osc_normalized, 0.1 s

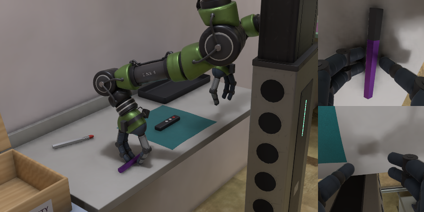R 139 -145 69, 0 0 -100, -16 -99 0, 46, tips 0 -32 146, 12 31 146, -12 31 146. L 225 276 16, -1 1 -100, -100 5 1, 19, tips 0 20 145, 12 -17 146, -12 -16 146. Base. Camera -427 1131 642, 50 -77 -40, -84 -53 -3

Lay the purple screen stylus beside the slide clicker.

[0.000, 0.000, 0.000, 0.000, 0.000, 0.000, 0.26, 0.000, 0.000, 0.000, 0.000, 0.000, 0.000, 0.000, 0.000, 0.000, 0.000, 0.000, 0.000, 0.000, 0.000, 0.000, 0.81, 0.000, 0.000, 0.000, 0.000, 0.009, 0.000, 0.000, 0.007, 0.000, 0.000, 0.000, 0.000]
